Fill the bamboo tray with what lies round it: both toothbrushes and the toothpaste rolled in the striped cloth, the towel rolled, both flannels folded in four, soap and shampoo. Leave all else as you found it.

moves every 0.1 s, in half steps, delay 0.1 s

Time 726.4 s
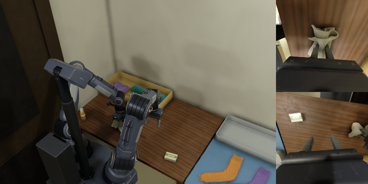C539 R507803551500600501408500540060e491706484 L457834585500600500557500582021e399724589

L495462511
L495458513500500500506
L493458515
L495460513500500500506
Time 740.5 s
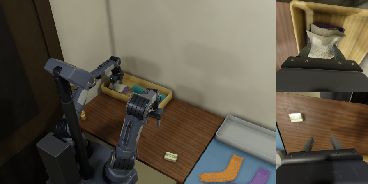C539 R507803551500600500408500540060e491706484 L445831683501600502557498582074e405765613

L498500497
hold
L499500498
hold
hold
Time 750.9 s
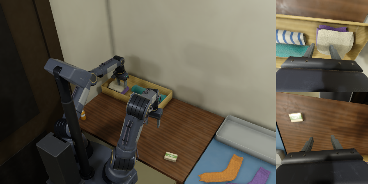C539 R507803551500600500408500540060e491706484 L454826678504600506418500557052e409757609

L499518498498500501500
L499512498
L499508498498500501500
hold
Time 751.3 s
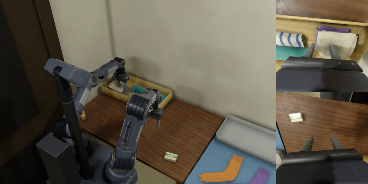C539 R507803551500600500408500540060e491706484 L454830678503600505418500557052e410760610

hold
hold
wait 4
L498502497
hold
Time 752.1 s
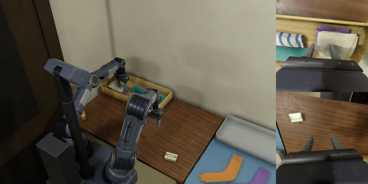C539 R507803551500600500408500540060e491706484 L454830678503600504418500557052e411761610

L499502498
L499502498
L501504497
hold
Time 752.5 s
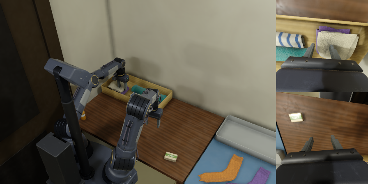C539 R507803551500600500408500540060e491706484 L454831678503600504418500557052e411761610

L499502498
L499502498
L496504498500500500495
L494504499
L494502502
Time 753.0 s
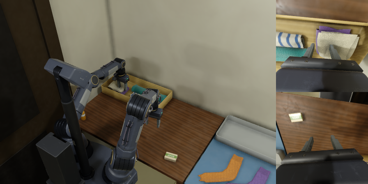C539 R507803551500600500408500540060e491706484 L454831678503600504418500557052e411761610

L494502502
L492502503
L494500502499500498495
L493500500
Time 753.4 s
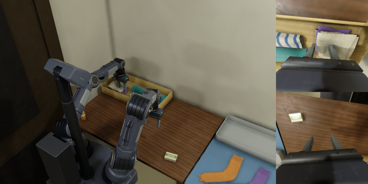C539 R507803551500600500408500540060e491706484 L453832679502600504418499557047e411762611

L493502500500500500495
L492502503
L494504502500500500495
L493504500
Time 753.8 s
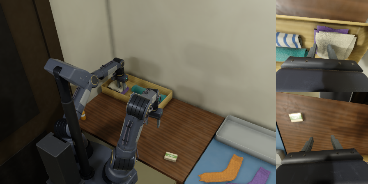C539 R507803551500600500408500540060e491706484 L452832680503600504418500557037e410762611

L493504500500500500495
hold
L496504501500500500495
hold
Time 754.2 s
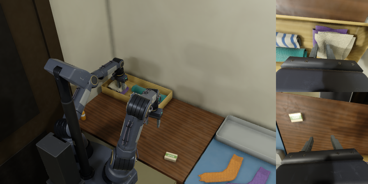C539 R507803551500600501408500540060e491706484 L451832680503600505418500557027e410762611

L496504498499498498495
hold
L497502499500500500495
hold
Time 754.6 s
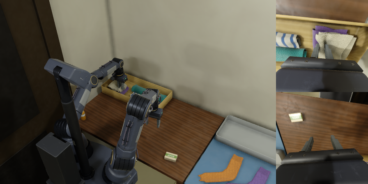C539 R507803551500600501408500540060e491706484 L451832681503600504418500557019e409762611

L499502498500500500495
L498502497
hold
hold
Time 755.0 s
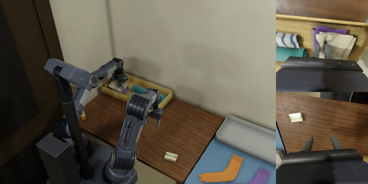C539 R507803551500600500408500540060e491706484 L451832681503600504418500557015e409762611

L499502498498500501495
hold
hold
hold
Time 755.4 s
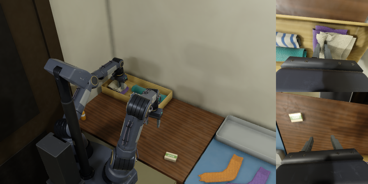C539 R507803551500600500408500540060e491706484 L451832681503600504418500557014e410763611

L498502497501500502496
hold
L497500499
L497496499
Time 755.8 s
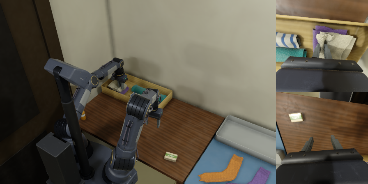C539 R507803551500600500408500540060e491706484 L451832681502600504418500557014e410763611

L497492499502500499500
L496486501503500501505
L493480500504500502500
L494474502
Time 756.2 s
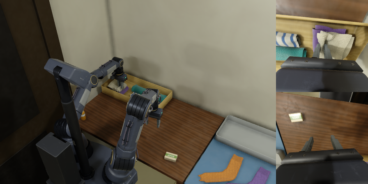C539 R507803551500600500408500540060e491706484 L450830681502600505418499557013e410762611

L494474502504500502500
L494474502
L491474501504500502500
L491472504505500504500
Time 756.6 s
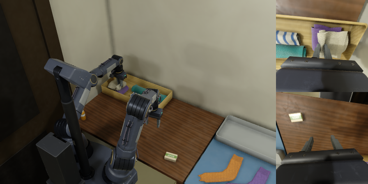C539 R507803551500600500408500540060e491706484 L449825682501600507418497557013e409759610

L489472505505500504500
L487470506508500504500
L485470506508500504500
L486468505508500504500
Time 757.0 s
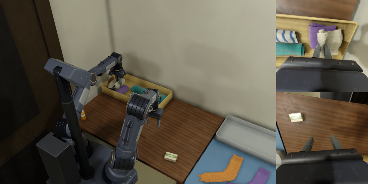C539 R507803551500600500408500540060e491706484 L447819684498599512418492557013e409756609

L486472505507500503500
L487476506507500503500
L489482505507500503500
L494486502504500502505
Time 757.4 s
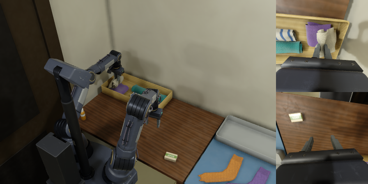C539 R507803551500600500408500540060e491706484 L444814685496599516418487556013e408752608

L496490498
hold
L499498498
hold
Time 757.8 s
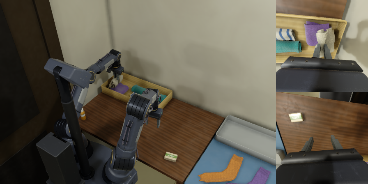C539 R507803551500600500408500540060e491706484 L444813685495598517418486556013e407751607

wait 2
L502500496
L503502493
L506506491
L508508490
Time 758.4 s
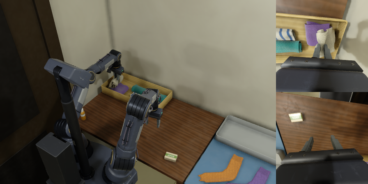C539 R507803551500600500408500540060e491706484 L444813685495598517418486556013e407751607

L511512488
L513514486
L513514486
L511514488498502501500
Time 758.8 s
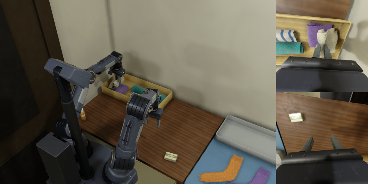C539 R507803551500600500408500540060e491706484 L446816683495598517418486556013e408750607

L509512492
L509514492498500501500
L508514490
L506516491
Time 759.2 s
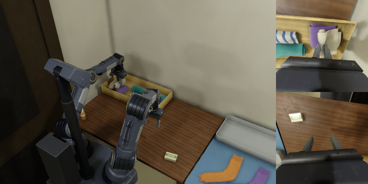C539 R507803551500600500408500540060e491706484 L449819682494598516419486557013e409751607

L504516492497500499500
L504516492
L505514494497500499500
L505514494497500499500
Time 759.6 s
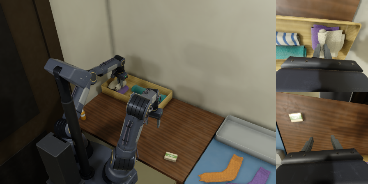C539 R507803551500600500408500540060e491706484 L450823680494599515419487557013e410752607

L505514494497500499500
L504514495497500499500
L504514495497500499500
L501514494496500498500
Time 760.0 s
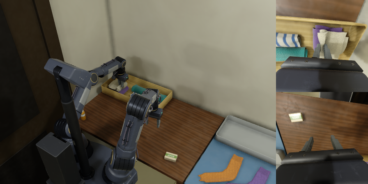C539 R507803551500600500408500540060e491706484 L451826680495599513419488557013e411754608

L501512494496500498500
L502510496
L502508496497498499500
L501506497
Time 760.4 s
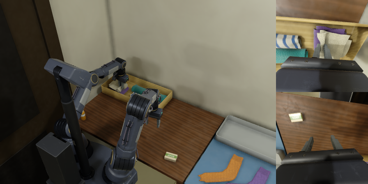C539 R507803551500600500408500540060e491706484 L452829679495599511418490557013e411756608

L501502497499500498500
hold
hold
hold
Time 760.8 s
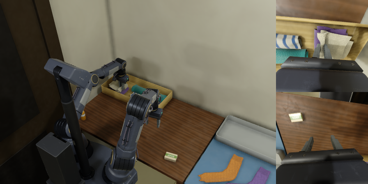C539 R507803551500600500408500540060e491706484 L452830679496599510418491557013e412757609

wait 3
L499500496500500500510
L503500493500500500514
L505500494
L505500494499500498522
L507500493
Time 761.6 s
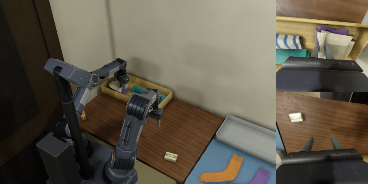C539 R507803551500600500408500540060e491706484 L453830678496599510418491557028e412757609

L505498494498500497507
L507498493
L503498493499500498507
L506498491499500498500
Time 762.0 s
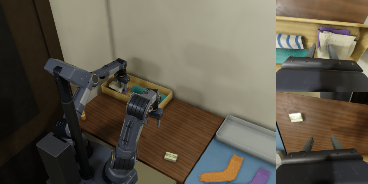C539 R507803551500600500408500540060e491706484 L455830677498600508418493557047e412757609

L505498494
L504498495499500498500
L502498496
hold
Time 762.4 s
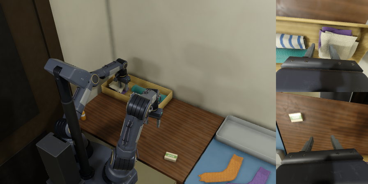C539 R507803551500600500408500540060e491706484 L456830676499600508418494557048e412757608

L501496497
L499492498
L499486498
L498476497502500499500
L498470497502500496500
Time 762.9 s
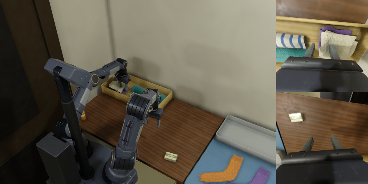C539 R507803551500600500408500540060e491706484 L456829676499600508418495557048e412757608

L495464496502500496500
L495462496502500496500
L498462497502500496500
L498468497502500496500
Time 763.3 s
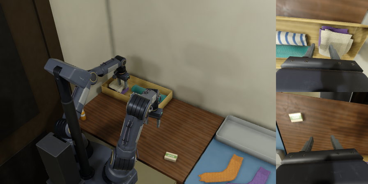C539 R507803551500600500408500540060e491706484 L455822676501600509418496557048e410752607

L498476497
L499482498502500499500
L499490498
hold
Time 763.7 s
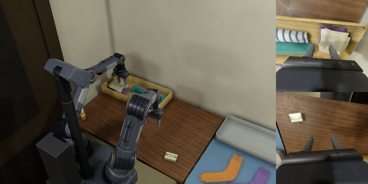C539 R507803551500600500408500540060e491706484 L455817676503599510418497557048e409749606

hold
hold
R504496492 L501494494
R511494485500502500500 L500488490502500499500
R522490472500504500500 L503482483
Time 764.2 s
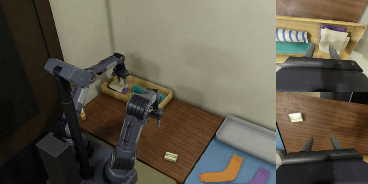C539 R507803550500600500408500540060e491706483 L455817676503599510418496557048e408748606

R533488463500506500500 L506478477502498499500
R541484454500508500500 L509476472503498498500
R550482449500510500500 L510474469
R552480442500510500500 L509478467503500498500
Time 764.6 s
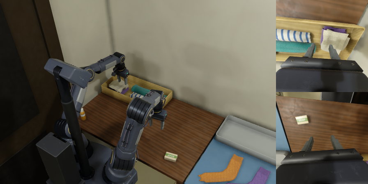C539 R513801544500600500410500544060e492706477 L456813672504599512417496556048e407743603

R556480437499512498500 L512480465502498499540
R558480436499512498500 L513486459501498497540
R558482436500512500500 L516490457501498497540
R553484439500512500500 L519492450502498499540
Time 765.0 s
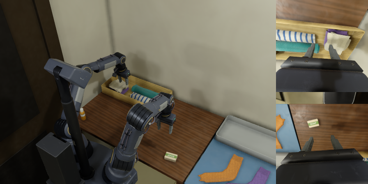C539 R525797531500600500414500551060e492707467 L459809665505599514417497555049e405736599

R548486440499512498500 L523490442502498499528
R545490439499512498500 L526490439502498499500e495474479
R544492438500512500500 L528492435502498499500e497476478
R543492436500514500500 L531494430501496497500
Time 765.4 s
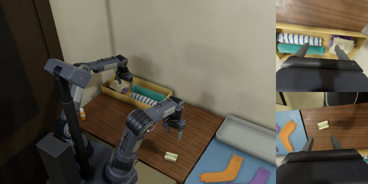C539 R536794519500600500419500558060e491707460 L464807654506599515416497554092e404730594

R545492432500518500500 L534494423
R546492426500520500500 L536494419502496499500
R545494425499520498500 L536494419
R544494423499518498500 L536494419501498497500
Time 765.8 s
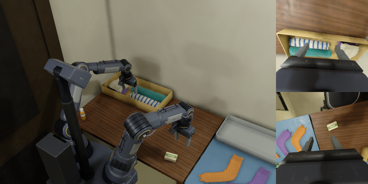C539 R546793505500600501426499567060e490708456 L471806638506598516414497552092e405724587

R544492423500518500500 L536494419501496497500
R542492424500520500500 L538496418
R539494429499520498500 L538498418501498497500
R534496437499518498500 L536498422501498497500
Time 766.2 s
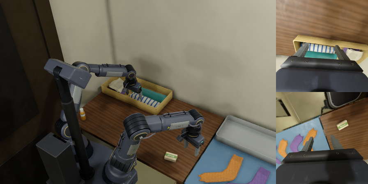C539 R556791489500600501436499577060e489708456 L480806621507598517413498550092e408720581

R531496442500516500500 L532498424502496499500
R527496447500514500500 L534498423502496499500
R520496459499510498500 L532500427
R514496471499508498500 L534502426501498497500
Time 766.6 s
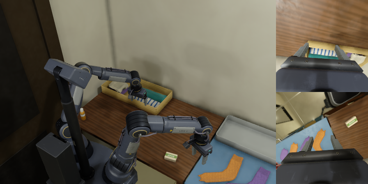C539 R563791477500600501446499584060e490707459 L487806605508598519412498548092e413718574

R508496480 L534502423502498496500
R503498491500502500500 L536502422503496498500
L535504420503496498500
R497498499 L536506422503498498500
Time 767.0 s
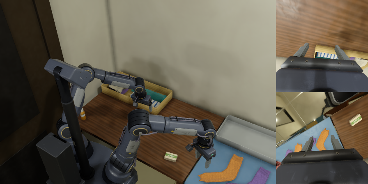C539 R565791472500600500449500586060e491707461 L495806589509597520411499546092e419717568

L536506422503498498500
L536506422503498498500
L534506423502498496500
L534508423502498496500
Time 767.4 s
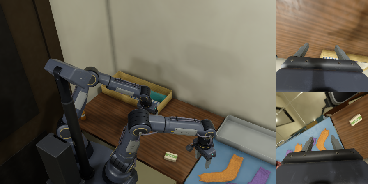C539 R565791472500600500449500586060e491707461 L503808573510597523410498544092e426718559

L534508426503496498500e538514464
L534508426503496498500
L531510430503498498500
L530512431503498498500
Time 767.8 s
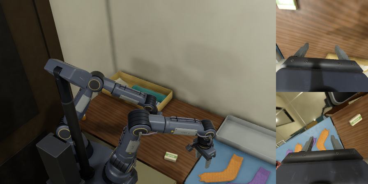C539 R565791472500600500449500586060e491707461 L511810557511596525409499542092e434720552

L528512435503498498500
L528516435503498498500
L531520432503498498500
L531528430503498498500
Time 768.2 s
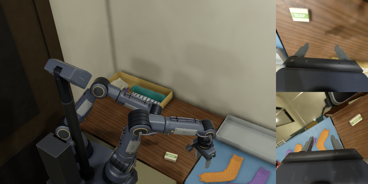C539 R565791472500600500449500586060e491707461 L517813543511595528408499540092e441724542

L531536430503498498500
L530540431503498498500
L528540435502498496500
L525538441502500496500
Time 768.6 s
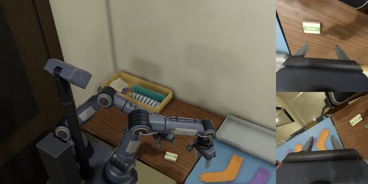C539 R565791472500600500449500586060e491707461 L524820529512594531408499539092e449732532

L522534451503500498500
L514524464
L507516475
L502506489
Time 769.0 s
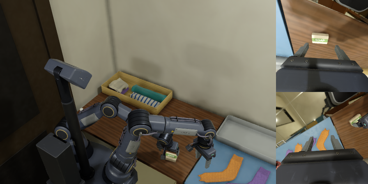C539 R565791472500600500449500586060e491707461 L529827519513594533408499538092e454740523

L499502496
hold
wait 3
R496496501 L497498502
R494496502
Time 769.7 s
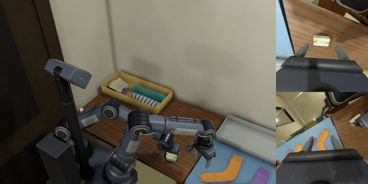C539 R565791472500600500449500586060e491707461 L530828517513594532408500538092e455742522

hold
L496498501
hold
hold
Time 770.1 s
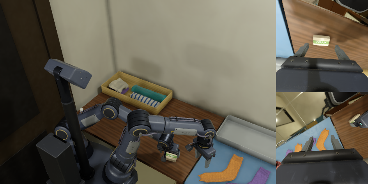C539 R565790473500600500449500586060e491707461 L530828517513594532408499538092e454741523

L498504501501498497497
L501512504501498497497
L502522506
L504528509
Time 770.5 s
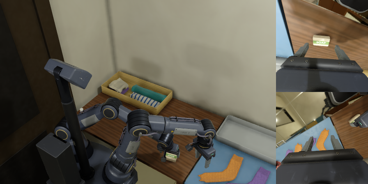C539 R565790473500600500449500586060e491707461 L530829518514594533407500537092e455742522

L504530509500500500497
L502526510
L503524508
L503522508
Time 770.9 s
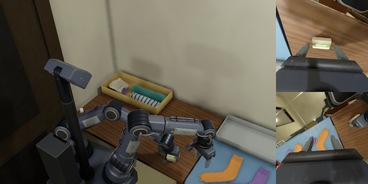C539 R565791473500600500449500586060e491707461 L531836520513594533407500537086e457745523

L502518506
L499514506
L498512504
L499508503
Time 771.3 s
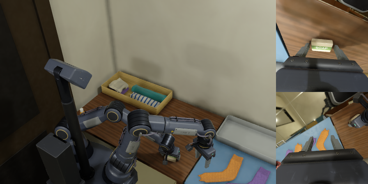C539 R565791473500600500449500586060e491707461 L532840521513594533407500537086e458747523

hold
hold
L497498499500500500497
hold
hold
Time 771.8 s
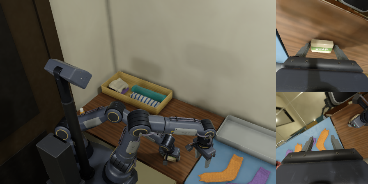C539 R565790473500600500449500586060e491707461 L532841522513594533407500537086e459748523

hold
L497498499500500500497
hold
L497498499499500498497
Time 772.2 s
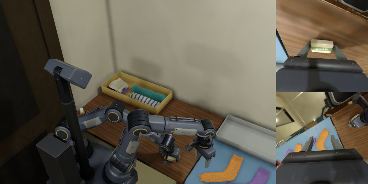C539 R565791473500600500449500586060e491707461 L532841522513594533407500537080e459748523

hold
L497498499500500500497
hold
L497498499500500500497
